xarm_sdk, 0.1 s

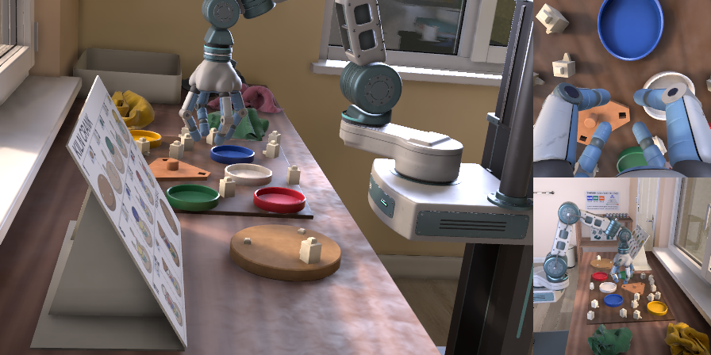R 524 -79 96, 0 1 -100, -37 93 1, 52, tips 0 -35 158, 35 0 157, 0 35 158, -35 0 158. Camera 650 1476 509, -15 -94 -31, -99 13 9
arm.set_servo_cartesian([524.2, -79.0, 95.5, 179.5, 0.0, -158.3])
arm.set_gripper_position(273)
arm.move_thumb(0.0, -35.3, 157.6)
arm.move_index(35.1, 0.0, 157.4)
arm.move_middle(0.0, 35.3, 157.9)
arm.move_ring(-35.0, 0.0, 157.6)

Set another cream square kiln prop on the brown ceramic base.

arm.set_servo_cartesian([539.6, -132.9, 94.4, 180.2, 0.1, -158.8])
arm.set_gripper_position(277)
arm.move_thumb(0.0, -35.5, 157.7)
arm.move_index(35.2, 0.0, 157.3)
arm.move_middle(0.0, 36.1, 158.0)
arm.move_ring(-35.8, 0.0, 157.7)
